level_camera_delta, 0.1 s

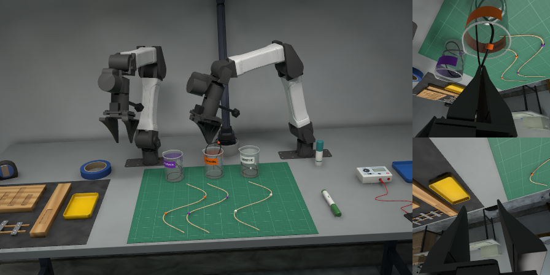R -295 549 1254, -6 90 -42, 98 -2 -18, 45. L -15 596 1319, -34 91 -22, 52 -1 -85, 2. Camera 1535, -2 40 91, 100 4 0

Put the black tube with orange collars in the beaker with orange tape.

R500500500 L498514503500487500499
